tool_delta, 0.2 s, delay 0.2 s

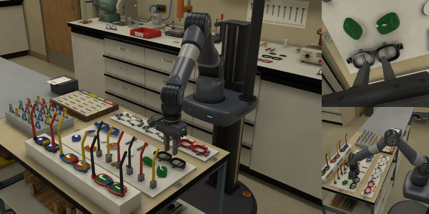R 43 677 1122, 0 100 0, -74 0 67, 29. Base. Camera 730, 0 41 91, 100 -1 0

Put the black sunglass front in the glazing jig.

R500500521
